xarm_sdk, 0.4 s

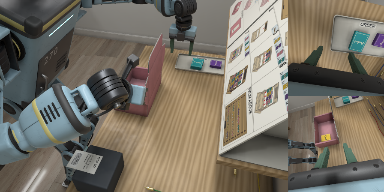R 505 -203 200, 3 71 -71, 100 -4 1, 40. L 581 246 85, 0 0 -100, 100 -7 0, 74. Base. Camera 689 -690 682, -22 69 -69, 96 27 -3
right.set_servo_cartesian([505.3, -202.8, 200.0, 179.3, -45.1, 88.5])
right.set_gripper_position(313)
left.set_servo_cartesian([580.9, 246.1, 85.3, -179.8, 0.2, 86.0])
left.set_gripper_position(572)
base.move(0.0, 0.0, 0.0)

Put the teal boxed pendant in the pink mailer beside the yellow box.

right.set_servo_cartesian([505.2, -203.1, 199.4, 179.3, -45.1, 88.4])
left.set_servo_cartesian([655.6, 267.3, 72.1, -180.1, 0.1, 85.2])
base.move(-0.1, 0.0, 0.0)
